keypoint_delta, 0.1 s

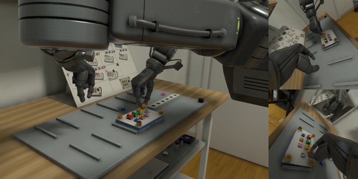R 36 291 790, 0 100 0, -85 1 -53, 2, tips 12 29 104, 13 51 106, 6 36 54, -8 33 50, -17 32 46. L -125 222 638, 0 100 0, -32 0 -95, 11, tips 12 -23 104, 12 -56 105, 6 -36 62, -8 -33 56, -18 -33 50. Base. Camera 361, 1 30 95, 100 -3 0

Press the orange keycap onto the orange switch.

R496501456492500501505500499t501512496i502488497m500500500r500500500l500500500 L500500499498500497501500505t500500500i500500500m500500500l500500500
